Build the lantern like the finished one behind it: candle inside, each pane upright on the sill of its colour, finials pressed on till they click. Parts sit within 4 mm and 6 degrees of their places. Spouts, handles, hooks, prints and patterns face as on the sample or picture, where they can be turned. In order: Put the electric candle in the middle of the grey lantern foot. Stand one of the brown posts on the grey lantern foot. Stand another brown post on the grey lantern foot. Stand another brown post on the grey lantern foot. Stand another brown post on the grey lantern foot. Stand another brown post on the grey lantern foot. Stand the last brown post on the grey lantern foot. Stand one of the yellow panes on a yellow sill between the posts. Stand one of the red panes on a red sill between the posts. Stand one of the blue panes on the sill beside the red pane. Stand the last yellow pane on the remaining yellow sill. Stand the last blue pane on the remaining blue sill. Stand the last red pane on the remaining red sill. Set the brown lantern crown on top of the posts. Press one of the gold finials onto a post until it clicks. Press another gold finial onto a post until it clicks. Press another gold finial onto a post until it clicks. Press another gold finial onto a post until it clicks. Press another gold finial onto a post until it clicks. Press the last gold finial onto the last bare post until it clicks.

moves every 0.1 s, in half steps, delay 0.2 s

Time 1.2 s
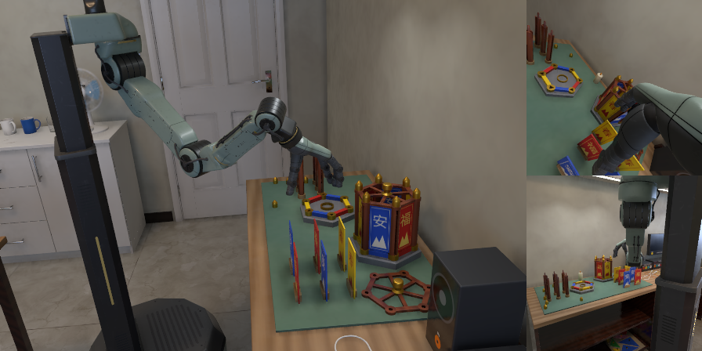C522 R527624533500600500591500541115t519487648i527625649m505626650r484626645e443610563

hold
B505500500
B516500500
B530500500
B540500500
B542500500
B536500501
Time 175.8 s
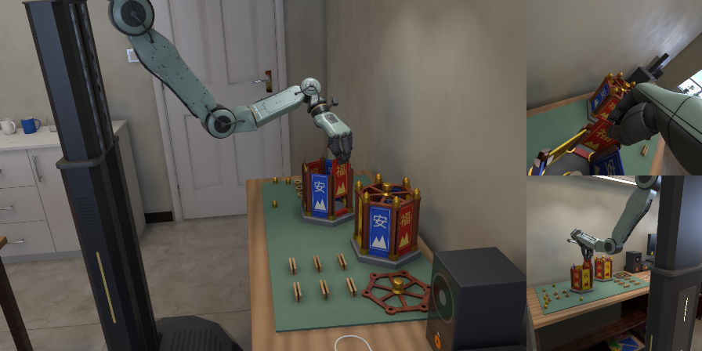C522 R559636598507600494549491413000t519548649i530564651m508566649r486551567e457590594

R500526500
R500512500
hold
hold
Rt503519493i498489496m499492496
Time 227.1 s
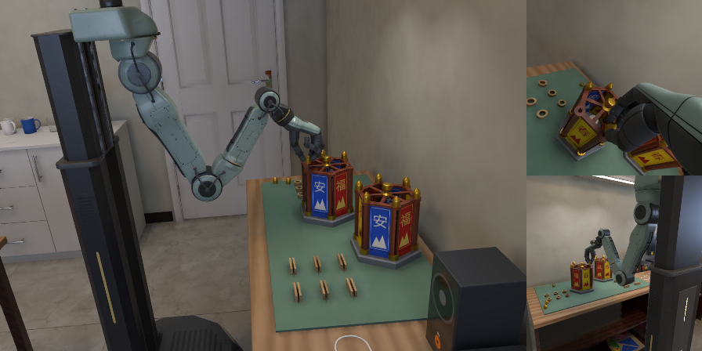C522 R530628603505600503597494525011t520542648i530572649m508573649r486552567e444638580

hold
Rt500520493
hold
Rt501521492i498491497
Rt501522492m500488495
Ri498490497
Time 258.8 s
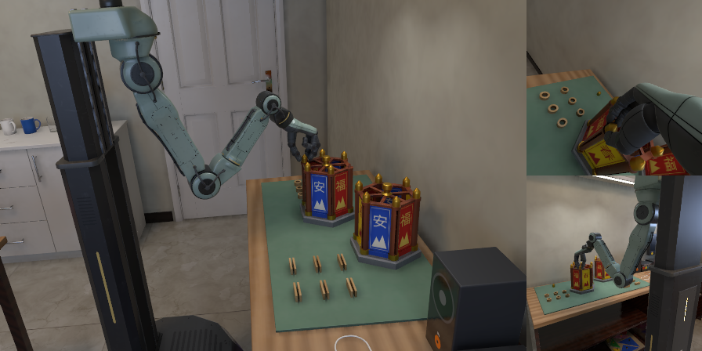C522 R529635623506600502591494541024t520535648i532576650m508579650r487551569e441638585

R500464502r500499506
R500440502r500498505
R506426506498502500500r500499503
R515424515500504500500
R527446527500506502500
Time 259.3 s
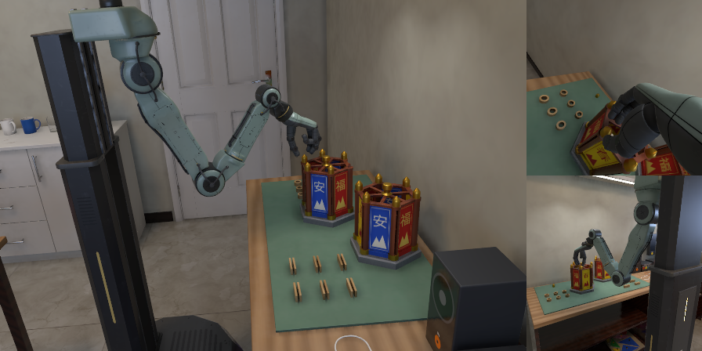C522 R529625624506600502591494541034t520530648i531583650m508583650r487549578e449634589

R538484540500510502500
R548522549500512500500
R555550555500514498500
R557568559500514498500
R557574559500514498500
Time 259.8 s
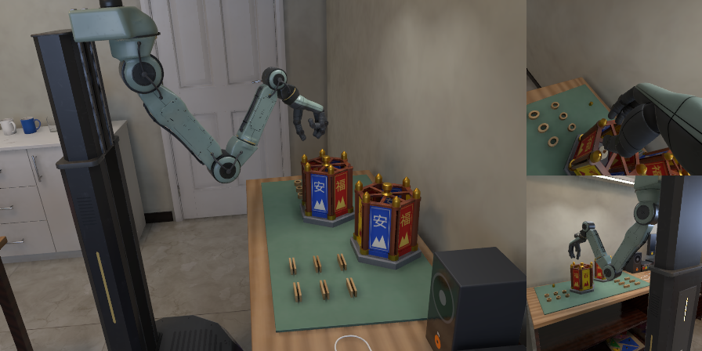C522 R538620634505600501594495533034t520530648i531583650m508583650r487549579e457629597

R555574557502514498500
R555574557502514498500
R551570553500512498500
R544560544500510496500
R532544534502508496500
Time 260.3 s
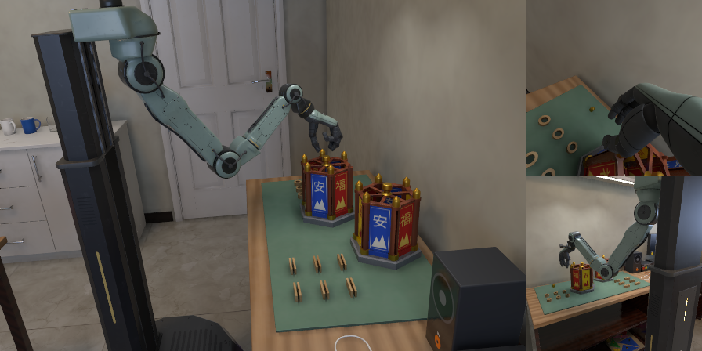C522 R554639649504600500598496520034t520530648i531583650m508583650r487549579e459626603

R521530521502506498500
R511516511
R504506504
hold
hold
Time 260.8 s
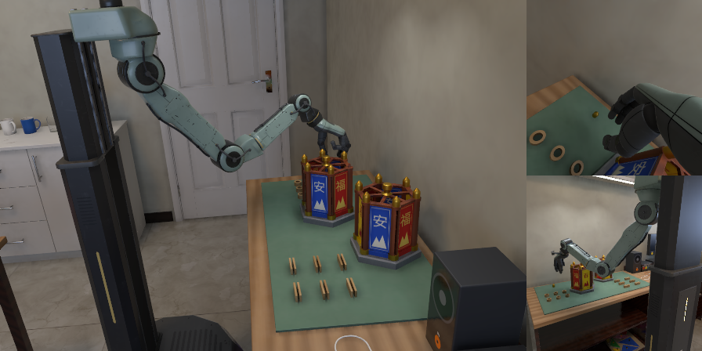C522 R561648656505600500599495515034t520530648i531583650m508583650r487549579e460624606

hold
hold
R500498500e504510502
Re508520504
Re510524507
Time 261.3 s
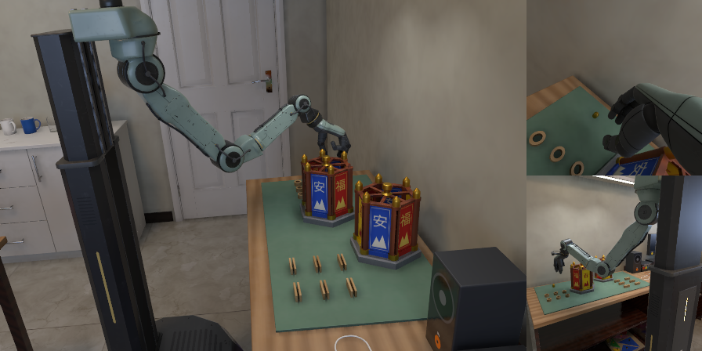C522 R560648656505600500599495515034t520530648i531583650m508583650r487549579e460625606

Re510524507
Re512526507
Re514528509
Re514526509
Re512524507
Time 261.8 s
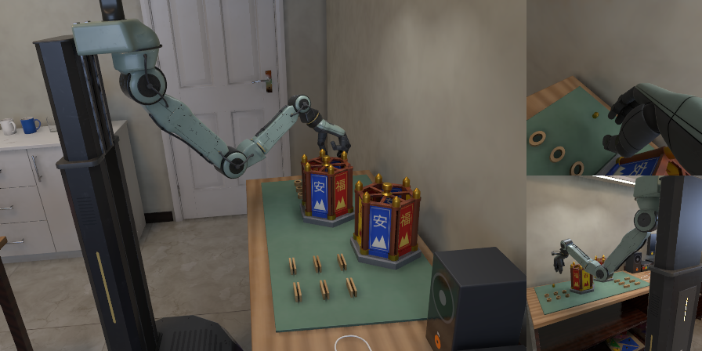C522 R560648656505600500599495515034t520530648i531583650m508583650r487549579e463632608

Re512520507
R500500500e510518507
R500502500e506514504
Re504508502
hold
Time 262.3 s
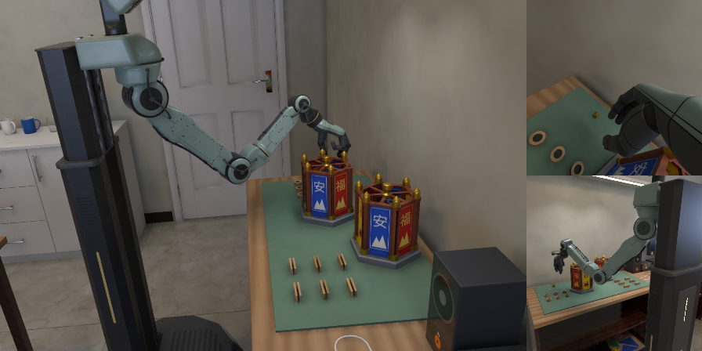C522 R561648656505600500599495515034t520530648i531583650m508583650r487549579e466638609

hold
hold
R506506500500502500500
R514514505
R526524509500504500500
R537536514500508500500
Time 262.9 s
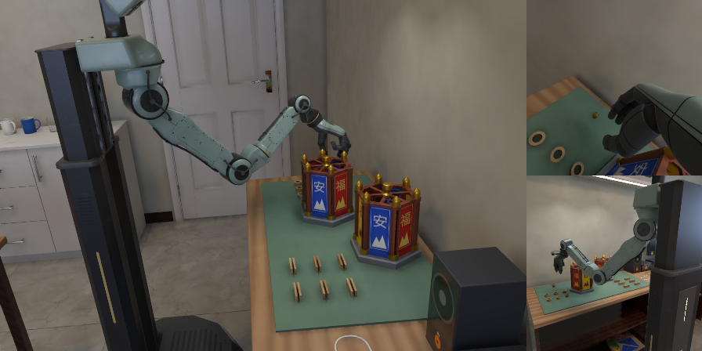C522 R561649657505600500599495514034t520530648i531583650m508583650r487549579e466637610

R551548519500510500500
R561556523500510498500
R561558523500510498500
R559554521502510498500
R551548519502510498500
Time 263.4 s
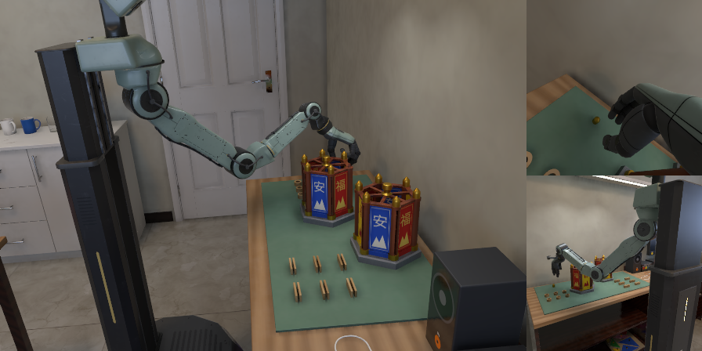C522 R574661661504600499600496506034t520530648i531583650m508583650r487549579e473630613

R545542516500508496500
R533530514500506496500
R522518507502504498500
R510508505502502498500
hold
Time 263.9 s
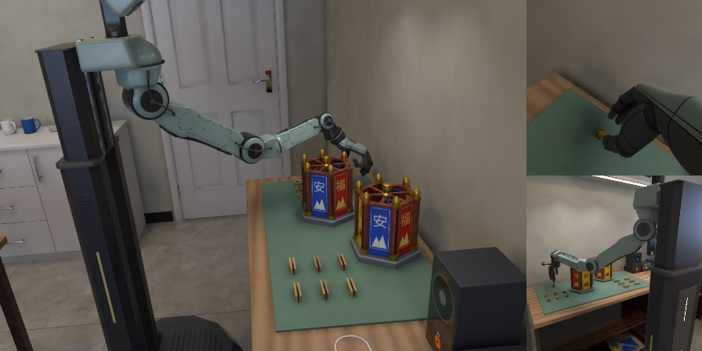C522 R586672666505600499600495499034t520530648i531583650m508583650r487549579e480619618

R500500500
hold
hold
hold
hold
R500508498
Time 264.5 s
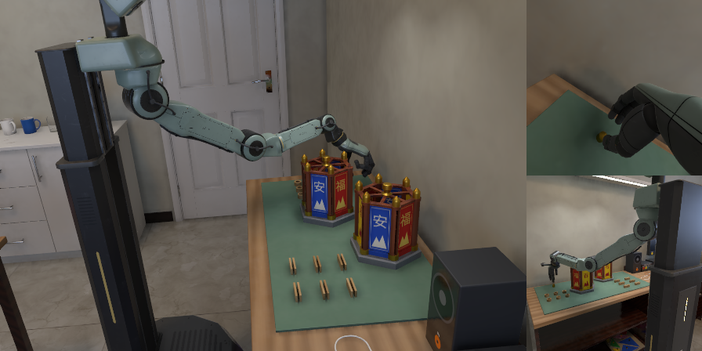C522 R587673666505600500600495498034t520530648i531583650m508583650r487549579e480619618

R502518496
R502534496
R500544498m500498500
R500540498t500504500i500496500m500495500
R500530498t500507500i500492500m500491500
R500518500t500510500i500490500m500490500
